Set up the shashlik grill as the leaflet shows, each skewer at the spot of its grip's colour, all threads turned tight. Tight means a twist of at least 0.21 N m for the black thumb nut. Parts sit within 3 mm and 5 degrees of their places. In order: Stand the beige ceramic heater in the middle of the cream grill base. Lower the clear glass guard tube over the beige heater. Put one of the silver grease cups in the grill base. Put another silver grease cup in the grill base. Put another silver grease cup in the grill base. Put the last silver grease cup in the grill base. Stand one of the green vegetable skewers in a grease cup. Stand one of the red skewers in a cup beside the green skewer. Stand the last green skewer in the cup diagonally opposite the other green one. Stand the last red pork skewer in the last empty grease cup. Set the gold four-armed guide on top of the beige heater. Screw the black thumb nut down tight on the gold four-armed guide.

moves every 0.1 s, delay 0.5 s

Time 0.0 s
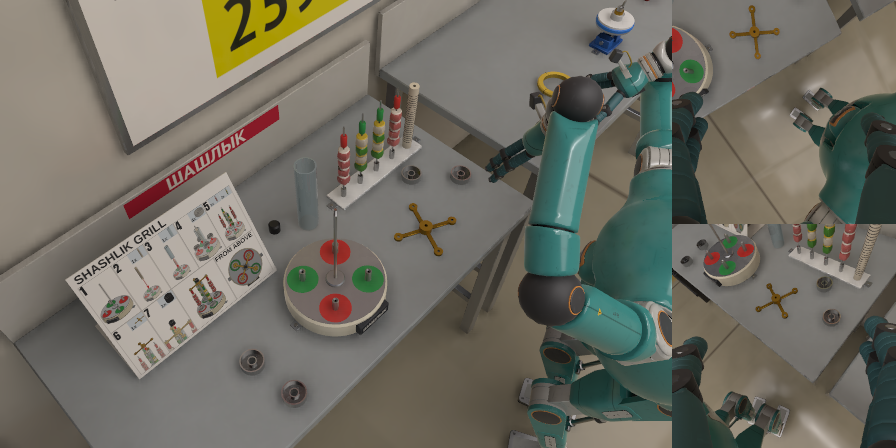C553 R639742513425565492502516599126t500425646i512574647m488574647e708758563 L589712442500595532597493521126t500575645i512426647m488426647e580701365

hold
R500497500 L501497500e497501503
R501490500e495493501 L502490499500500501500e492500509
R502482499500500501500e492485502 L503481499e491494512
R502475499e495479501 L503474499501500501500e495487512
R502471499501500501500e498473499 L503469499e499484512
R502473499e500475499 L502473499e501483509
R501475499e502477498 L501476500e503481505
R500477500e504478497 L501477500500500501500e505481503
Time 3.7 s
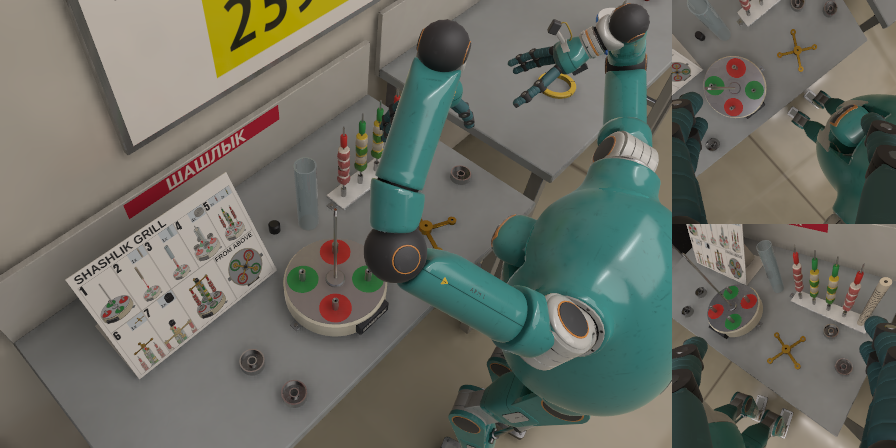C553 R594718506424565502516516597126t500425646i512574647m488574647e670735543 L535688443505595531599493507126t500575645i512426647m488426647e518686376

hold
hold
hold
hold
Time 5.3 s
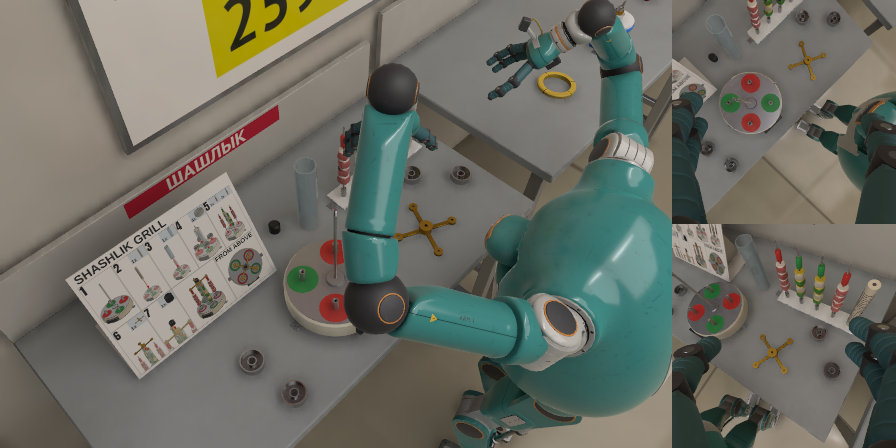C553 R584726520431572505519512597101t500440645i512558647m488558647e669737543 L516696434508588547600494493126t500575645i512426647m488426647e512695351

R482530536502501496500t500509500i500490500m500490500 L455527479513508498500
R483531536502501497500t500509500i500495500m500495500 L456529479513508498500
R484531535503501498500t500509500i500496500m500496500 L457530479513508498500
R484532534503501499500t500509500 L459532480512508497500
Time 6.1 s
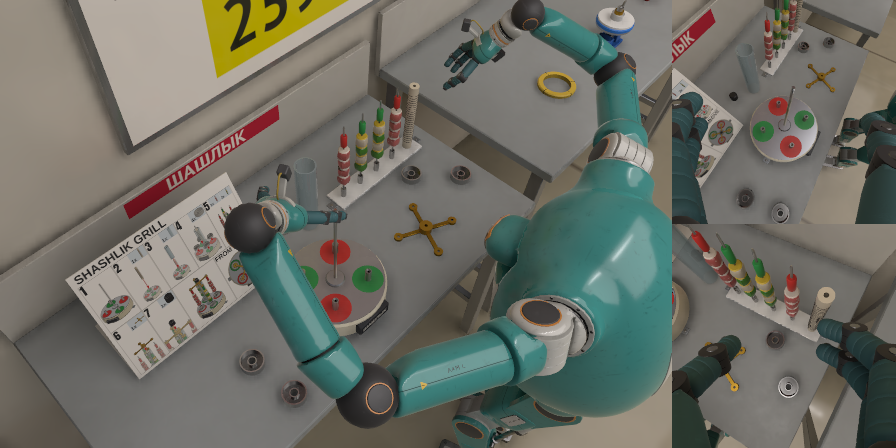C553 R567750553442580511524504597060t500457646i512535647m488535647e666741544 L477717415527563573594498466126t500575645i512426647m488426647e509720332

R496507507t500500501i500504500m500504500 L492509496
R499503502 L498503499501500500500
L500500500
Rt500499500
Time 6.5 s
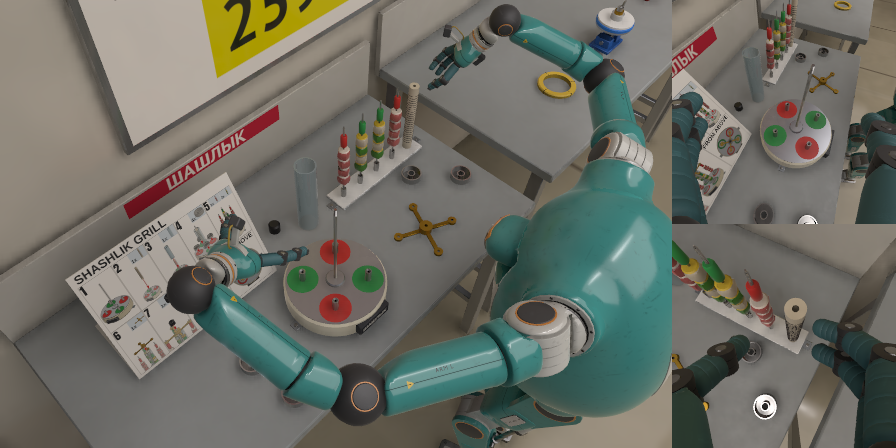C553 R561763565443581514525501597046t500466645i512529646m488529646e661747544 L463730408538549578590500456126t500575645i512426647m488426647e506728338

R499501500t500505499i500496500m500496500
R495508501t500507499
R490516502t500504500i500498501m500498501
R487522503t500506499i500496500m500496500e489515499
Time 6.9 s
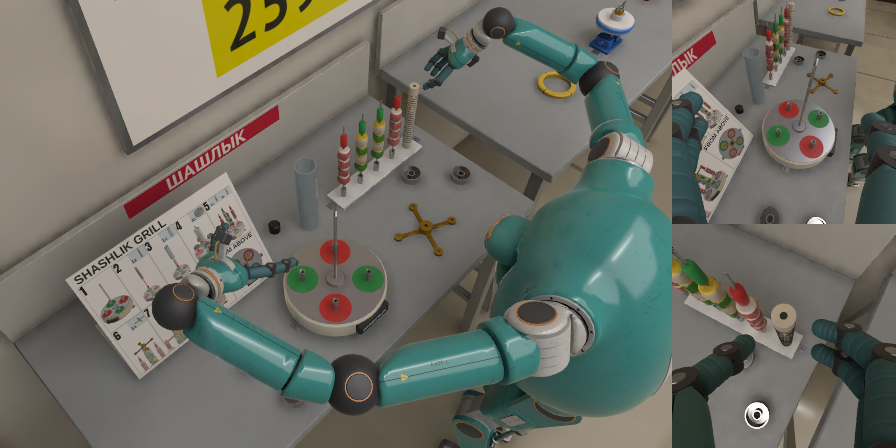C553 R560765567443581515525500597048t500466646i512532646m488532646e660748544 L461732407540547579589500455126t500575645i512426647m488426647e505729341

R485522504t500499500i500499500m500499500e488516499
R487519504t500499500
R490514503
R495507501
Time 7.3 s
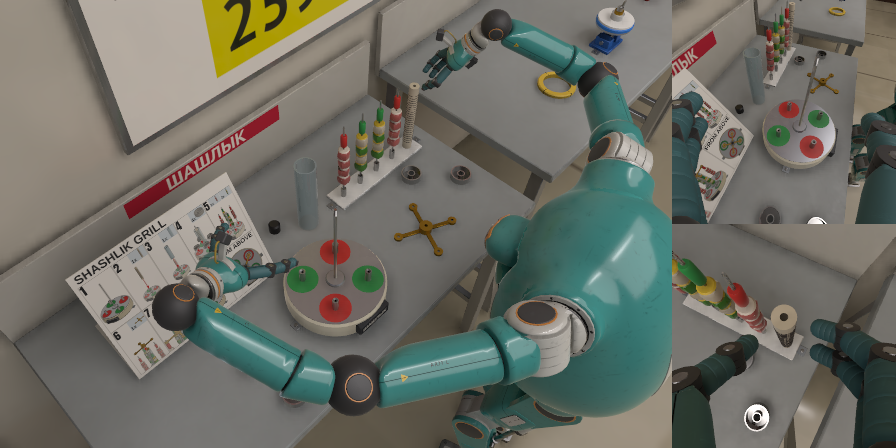C553 R558768568443581515525500597040t500471645i512529646m488529646e658749544 L461732407539547579589500455126t500575645i512426647m488426647e505729341

hold
R500500500
hold
Rt500504500i500496500m500496500
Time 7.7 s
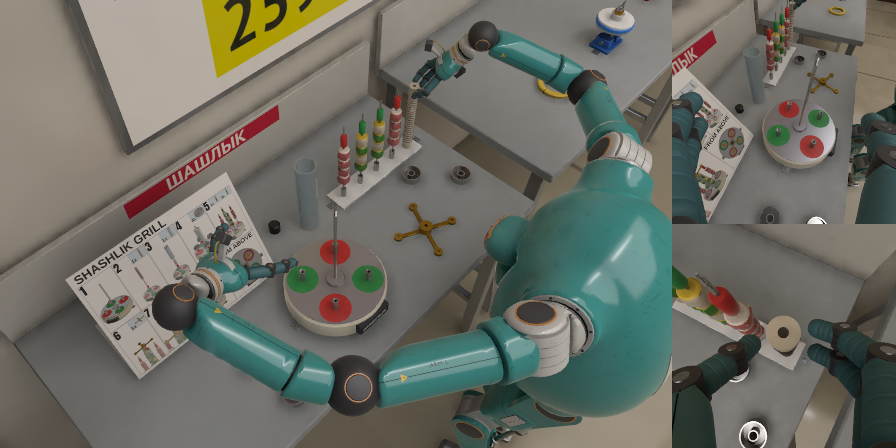C553 R553776569443581515525500597039t500471645i512528646m488528646e654755544 L460732407539547579589500455126t500575645i512426647m488426647e505729341

Ri500495500m500495500
Rt500504500
Rt500504500i500495500m500495500
Rt500504500i500495500m500495500
Rt500504500
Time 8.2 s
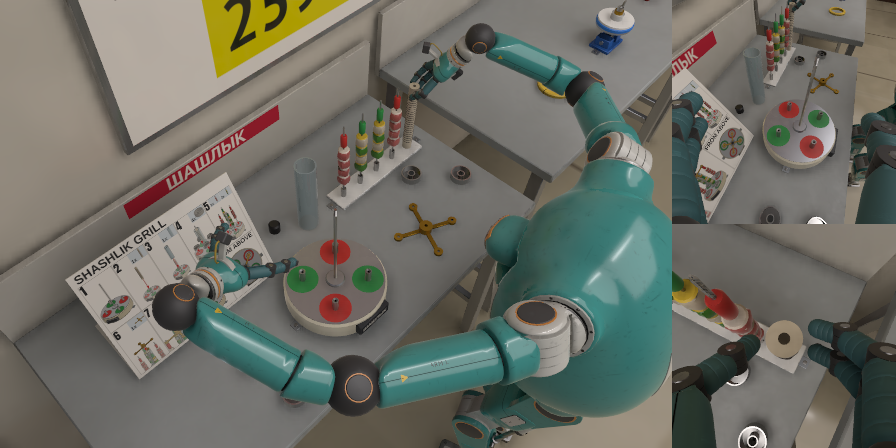C553 R552777569443581515525500597038t500472645i512527646m488527646e653755544 L460732407539547579590500455126t500575645i512426647m488426647e505729341

Rt500504500i500495500m500495500
Rt500504500i500495500m500496500
Rt500500501i500499500m500500501
Rt500508497i500495498m500495498
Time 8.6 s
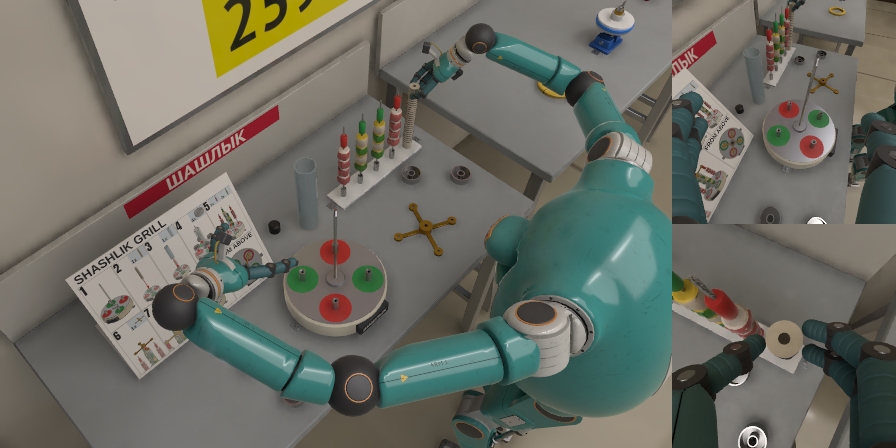C553 R552777569443581515525500597027t500477645i512521646m488521646e654755544 L460732407539547579590500455126t500575645i512426647m488426647e505729341

Rt500516493i500489495m500489495
Rt500521490i500484493m500484493
R500500500i500485494
Ri500485495
Rt500519492m500484495
hold
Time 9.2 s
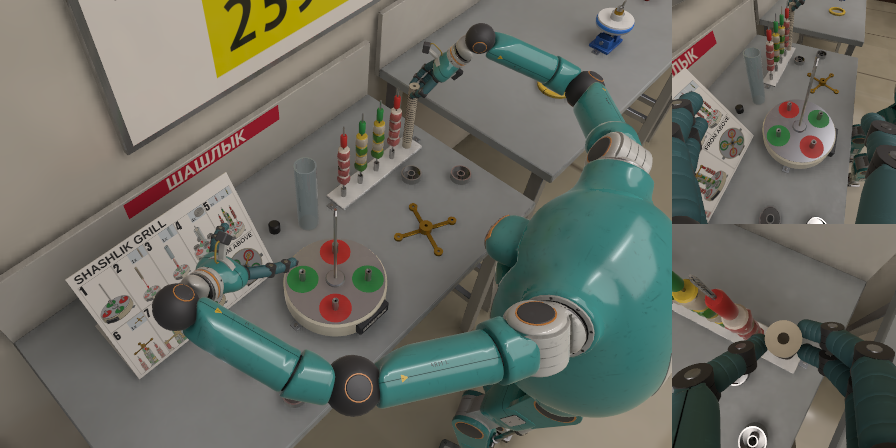C553 R552777569443581515525500597021t500480645i512518647m488518647e654755544 L461732407539547579589500455126t500575645i512426647m488426647e505729341

hold
R500488500
R500475499
R501464497501498500500
R502462491500496500500
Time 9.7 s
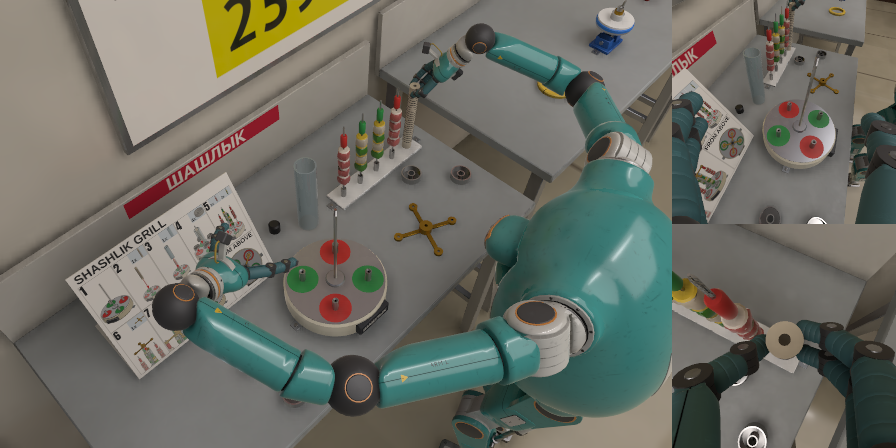C553 R552777569443581515525500597018t500482644i512517646m488517646e654755544 L461732407539547579589500455126t500575645i512426647m488426647e505729341

R504463478500493500500
R506467464500491500500
R505469456500490500500e499491501
R502472453500489500500i500484493m500486494
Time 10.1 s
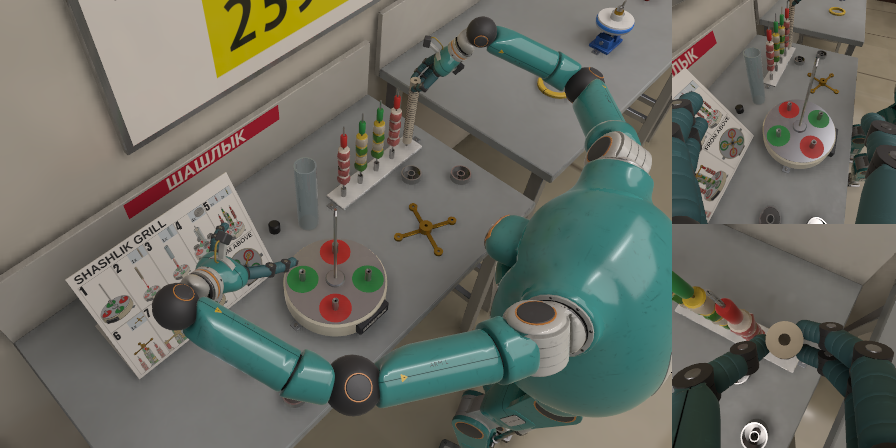C553 R552769569443581515524500597018t500482645i512517646m488517646e652751545 L460732407539547579589500455126t500575645i512426647m488426647e505729341

R499474452500489500500
R496475452500490499500
R493473452500491499500
R491473453500491500500
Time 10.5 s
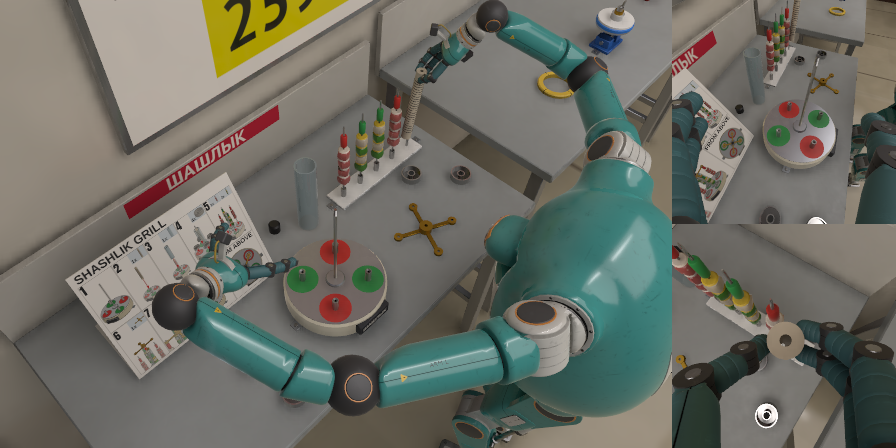C553 R554754555442581508513499599018t500482645i512518647m488516646e652745546 L461732407539547579589500455126t500575645i512426647m488426647e505729341

R489473454500491500500
R487472454500492500500
R484471455500493500500
R482471456500493500500e462473493
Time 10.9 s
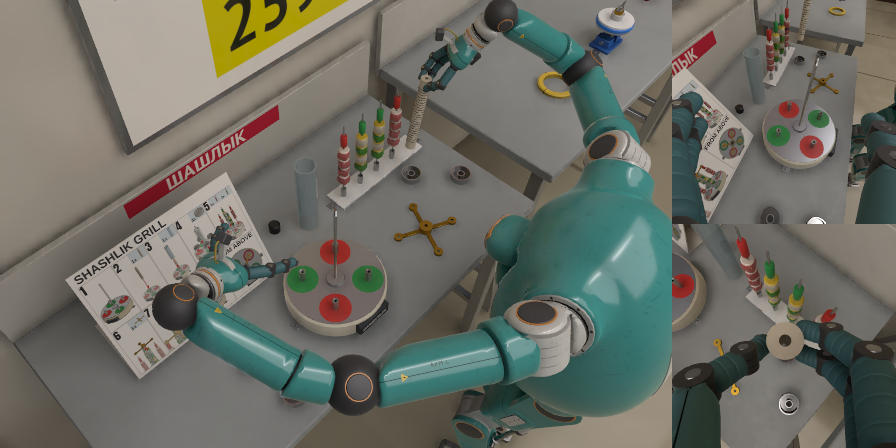C553 R553743534442582500498499600017t500482645i512517646m488516646e645740547 L461732407539547579589500455126t500575645i512426647m488426647e505729341

R480471457500494500500e461472490
R480471458500495500500e463470486
R478470458500495500500e465467483
R476469459500495500500e464468479
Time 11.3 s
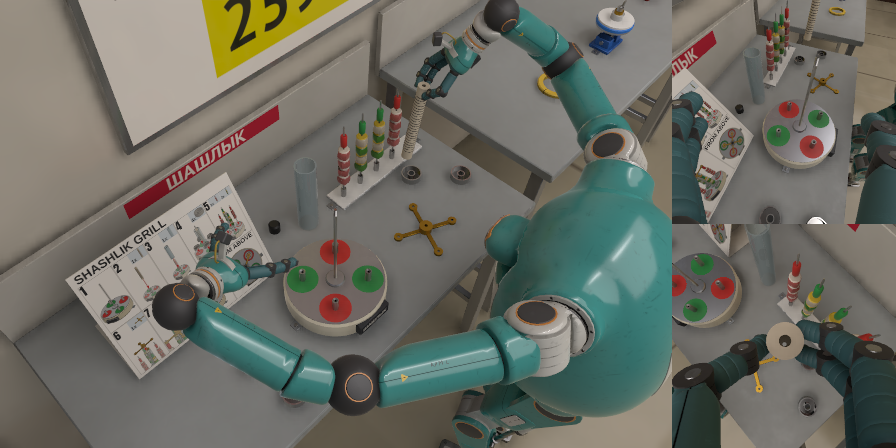C553 R547731514443582493486498599017t500482645i512517646m488516646e629733545 L461732407539547579589500455126t500575645i512426647m488426647e505729341

R474472460e462473476
R473471461500497501500e469467474
R472472462e472467471
R471471462500498500500
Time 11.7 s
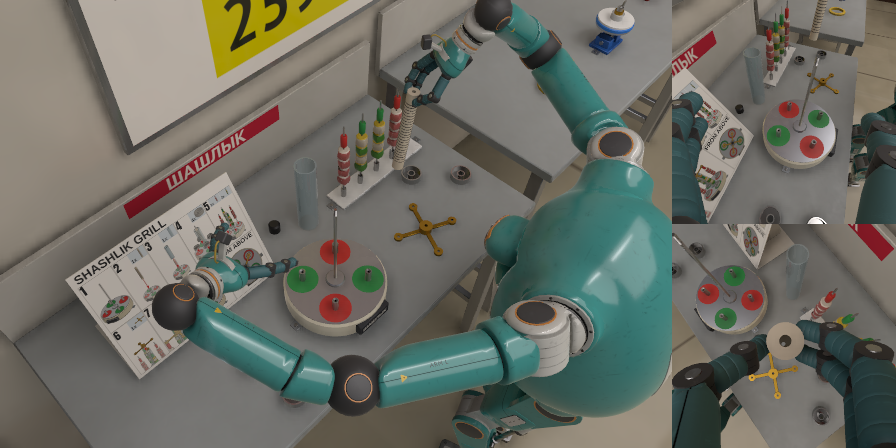C553 R538718496444582489478498598017t500482645i512517646m488516646e613719540 L461732407539547579589500455126t500575645i512426647m488426647e505729341

R470473462
R469476462
R468477462501500501500
R468479461
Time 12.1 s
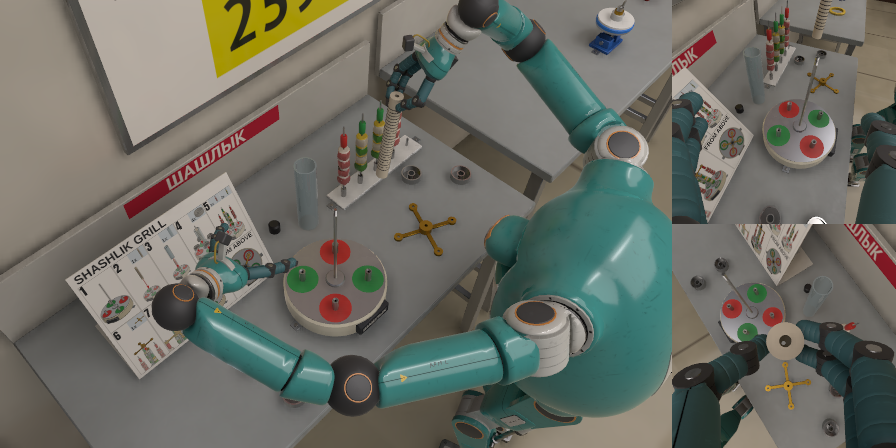C553 R526707479445583487474498596017t500482645i512517646m488516646e598705528 L460732407539547579589500455126t500575645i512426647m488426647e505729341

R468483461
R471489463
R478495470500501500500
R486499479
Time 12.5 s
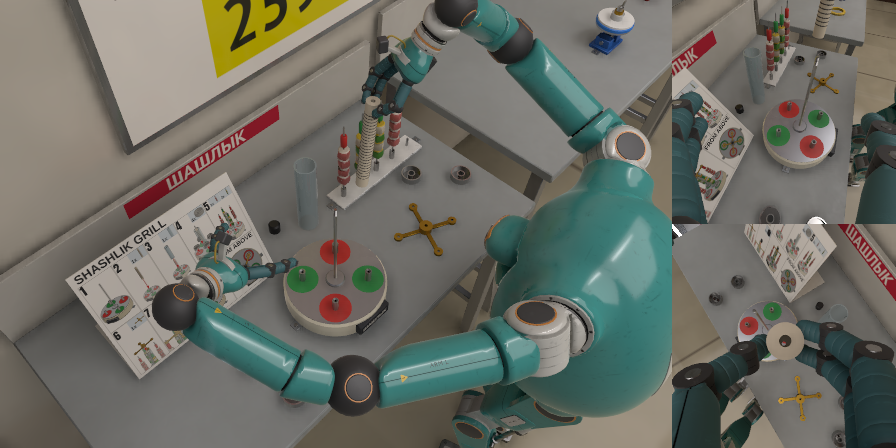C553 R513696463446583487473498596017t500482645i512517646m488516646e586695510 L460732407539547579589500455126t500575645i512426647m488426647e505729341

R493500489
hold
R500500501500500501500
hold
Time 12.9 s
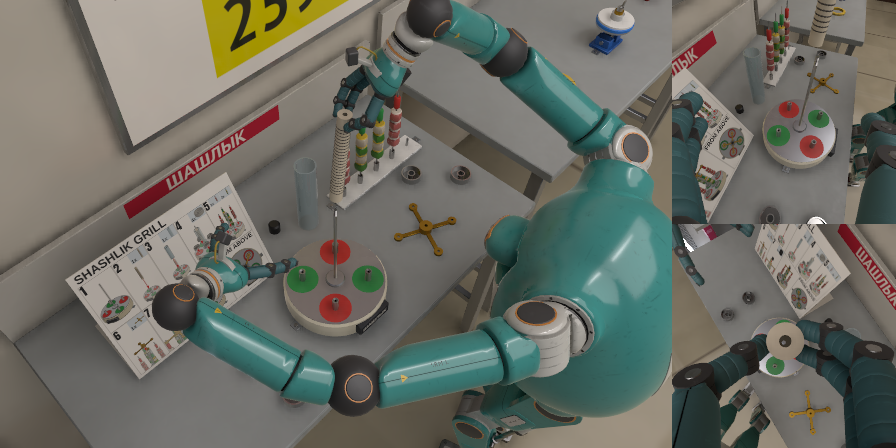C553 R501691447446583487473497596017t500482645i512517646m488516646e579688491 L460732407539547579589500455126t500575645i512426647m488426647e505729341

hold
R501501500500500498500
R501503501501500497500
R501504502501500496500
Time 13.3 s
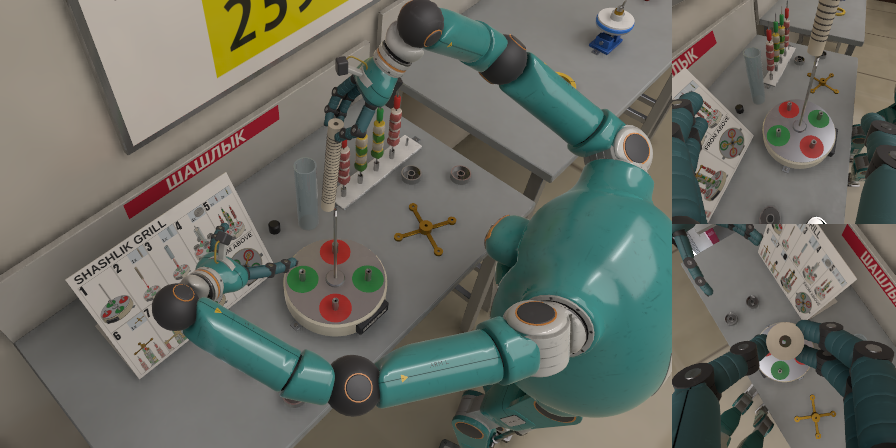C553 R499691445446583488473497596017t500482645i512517646m488516646e578687488 L461732407539547579589500455126t500575645i512426647m488426647e505729341

R501503502501500496500
R500501501
hold
hold
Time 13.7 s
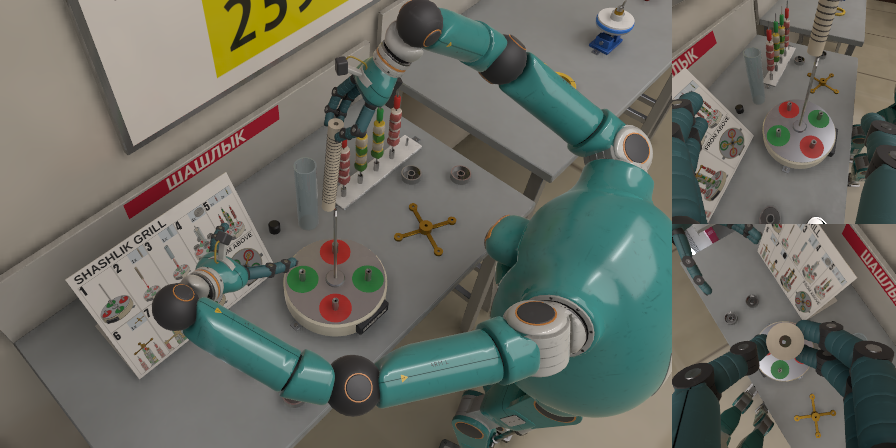C553 R499692445448584488473497596017t500482645i512517646m488516646e577688487 L460732407539547579589500455126t500575645i512426647m488426647e505729341

hold
R501500499
R502502499
R502504499
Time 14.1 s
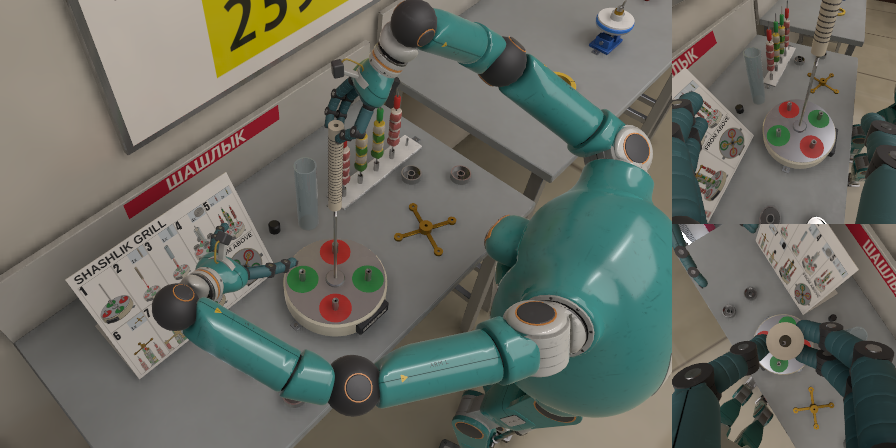C553 R499693445451586489473497596017t500482645i512517646m488516646e577687485 L460732407539547579590500455126t500575645i512426647m488426647e505729341

R501504500
R501504500
R501504500
R500504500
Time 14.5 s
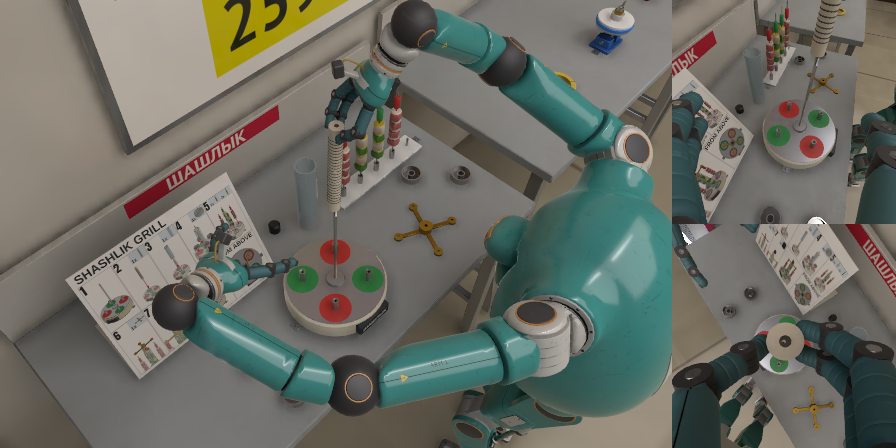C553 R499694445451586489473497596017t500482645i512517646m488516646e577688486 L460732407539547579590500455126t500575645i512426647m488426647e505729341

R500504500
R500505500
R500505500
R500503500
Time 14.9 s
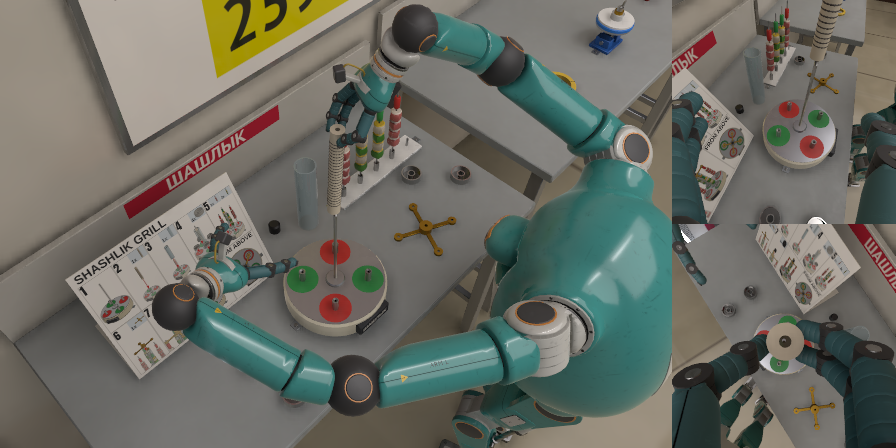C553 R500696445451586489473497596017t500482645i512517646m488516646e577689488 L460732407539547579590500455126t500575645i512426647m488426647e505729341

hold
hold
R500510500
R499521501
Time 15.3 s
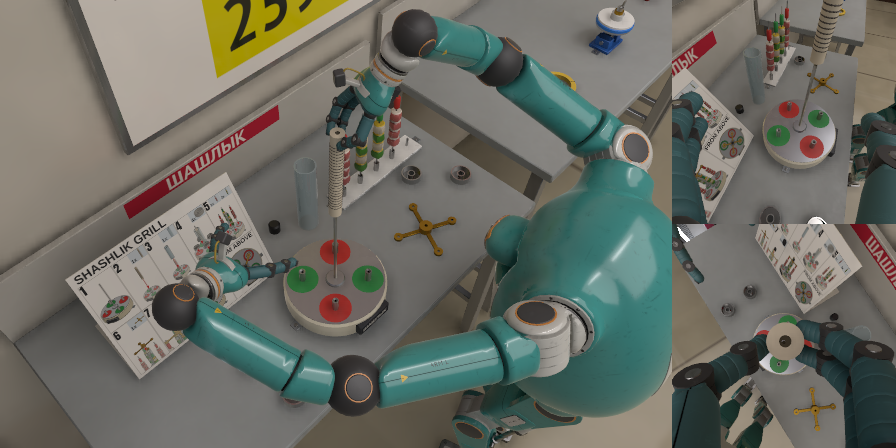C553 R499698445451586489473497596017t500482645i512517646m488516646e576690489 L460732407539547579590500455126t500575645i512426647m488426647e505729341

R498529502
R498533502
R499539501
R500543500
R500544501
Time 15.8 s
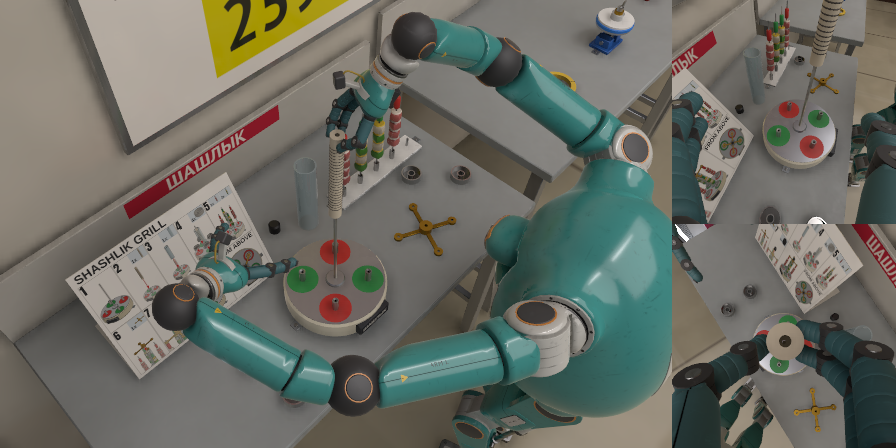C553 R499701445451586489473497596017t500482645i512517646m488516646e576693492 L461732407539547579590500455126t500575645i512426647m488426647e505729341

R500545501e497530515
R500545501i500483493m500487495
R500546501
R500544502
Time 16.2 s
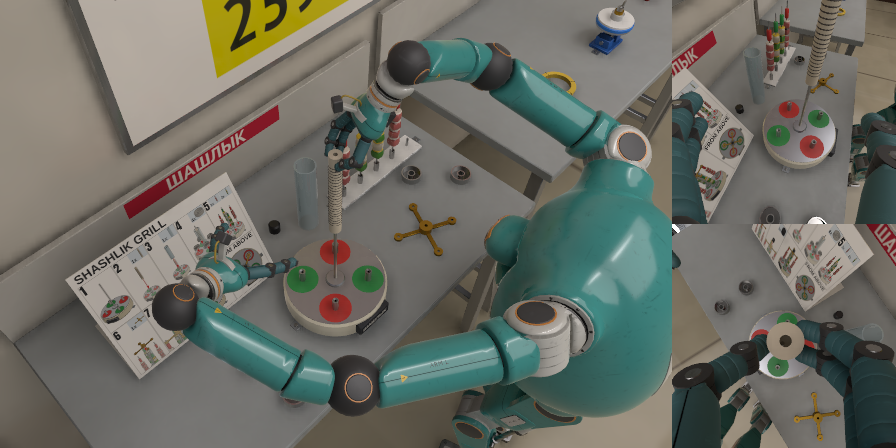C553 R499717445451586489473497596017t500482645i512517646m488516646e574703499 L460732407539547579590500455126t500575645i512426647m488426647e505729341

R500544502
R499541502
R499535502
R500525502
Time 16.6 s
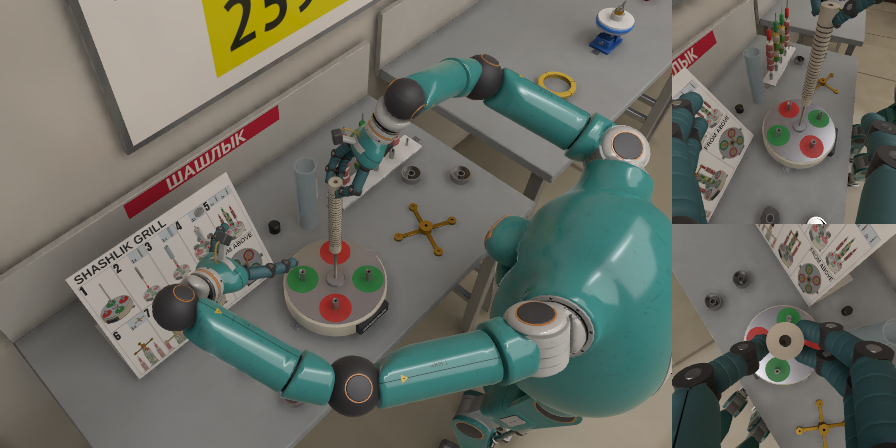C553 R499737445451586488473498596017t500482645i512517646m488515645e573715504 L460733407539547579590500455126t500575645i512426647m488426647e505730340

R500516503
R500510503
R500508503
R499505503m500488496
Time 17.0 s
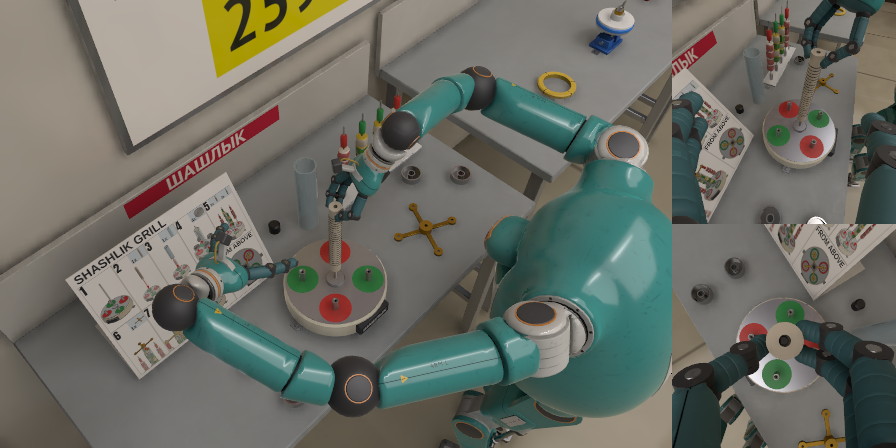C553 R499757445451586488473498596017t500482645i512517646m488515645e573725507 L460732407539547579590500455126t500575645i512426647m488426647e505730340

hold
hold
hold
R500500501500500500500
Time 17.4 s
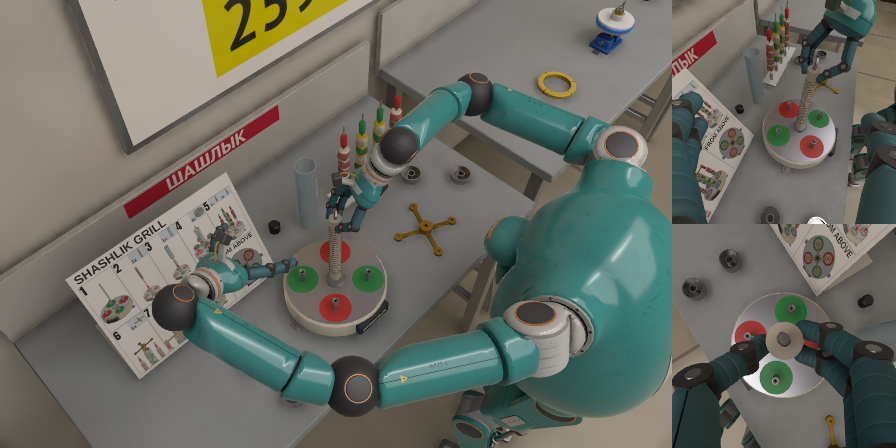C553 R499762445451586488473498596017t500481645i512517646m488515645e574728508 L460732407539547579590500455126t500575645i512426647m488426647e505729340

hold
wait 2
Rt500512496i500490496m500493498
Rt500502500i500498500m500499500
Rt500499500i500501500m500501500
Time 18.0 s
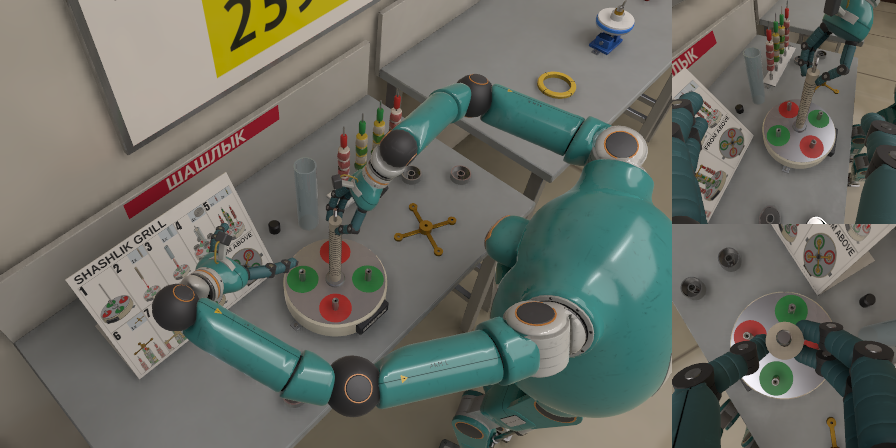C553 R499763445451586488473498596017t500482645i512517646m488515646e574729508 L460732407539547579589500455126t500575645i512426647m488426647e505730341

Rt500498500i500502500m500503500
Rt500497500i500504500m500504500
Rt500495499i500506499m500508500
Rt500494500i500506500
Rm500505501
Rt500499501m500503501
hold
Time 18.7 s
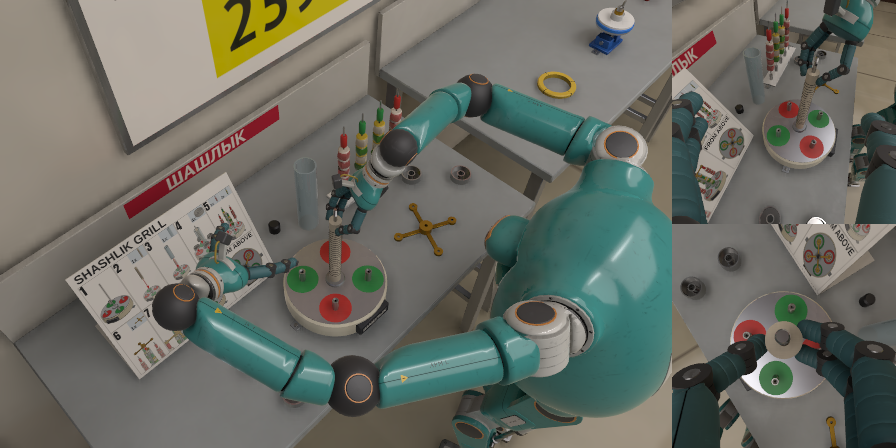C553 R499763445451586488473498596023t500478645i512519647m488517646e574729508 L461732407539547579589500455126t500575645i512426647m488426647e505730341

hold
Rm500501500
hold
hold
